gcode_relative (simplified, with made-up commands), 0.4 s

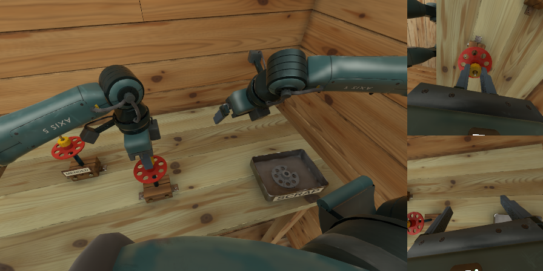R 432 -287 1027, 56 0 -83, 0 -100 0, 110. L 426 -28 970, 1 0 -100, 99 -14 1, 24. Base. Head -25 46. Camera 103 -34 1353, 64 -30 -71, -42 -91 0

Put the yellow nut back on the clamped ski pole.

T2 G91 G1 X0.8 Y0.6 Z-3.1 A0.0 B0.0 C-23.2 S0.4
